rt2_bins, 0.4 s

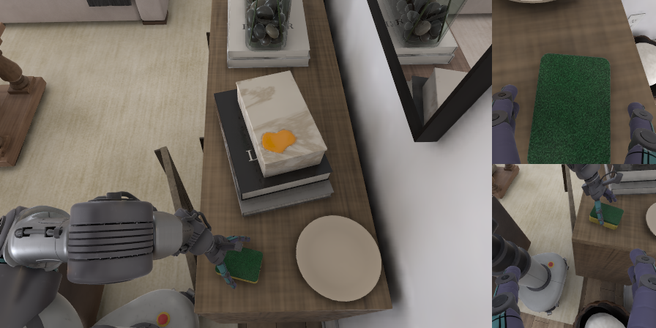R 298 -48 235, -20 71 -68, 95 30 3, 83, tips 0 -50 96, 8 49 97, -8 49 97. L 336 200 41, 56 -13 -82, -22 -98 0, 83, tips 0 50 96, 8 -49 97, -8 -49 97. Camera 361 59 723, -2 49 -87, 100 2 -1

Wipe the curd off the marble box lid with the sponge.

0 128 128 128 128 128 128 0 128 128 128 128 128 128 128 128 128 129 128 114 128 128 128 53 128 118 128 128 138 128 128 138 128
